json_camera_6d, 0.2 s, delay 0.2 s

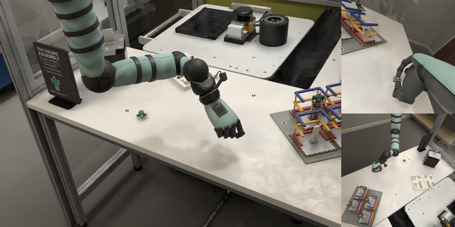R 190 69 1241, 20 71 67, 53 50 -68, 2, tips 15 33 108, 22 57 109, 5 45 63, -12 43 55, -28 40 51. Base. Camera 847, -8 -80 -59
{"arm": {"position": [0.190, 0.069, 1.241], "rotation": [0.821, -0.498, 0.280, 0.534, 0.495, -0.685], "gripper": 0.002, "thumb": [0.015, 0.033, 0.108], "index": [0.022, 0.057, 0.109], "middle": [0.005, 0.045, 0.063], "ring": [-0.012, 0.043, 0.055], "little": [-0.028, 0.040, 0.051]}, "base": [0.000, 0.000, 0.000]}

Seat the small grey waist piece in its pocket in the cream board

{"arm": {"position": [0.167, 0.016, 1.317], "rotation": [0.669, -0.600, 0.438, 0.724, 0.393, -0.567], "gripper": 0.000, "thumb": [0.017, 0.039, 0.105], "index": [0.022, 0.051, 0.106], "middle": [0.005, 0.045, 0.063], "ring": [-0.012, 0.043, 0.056], "little": [-0.028, 0.040, 0.050]}, "base": [0.000, 0.000, 0.000]}
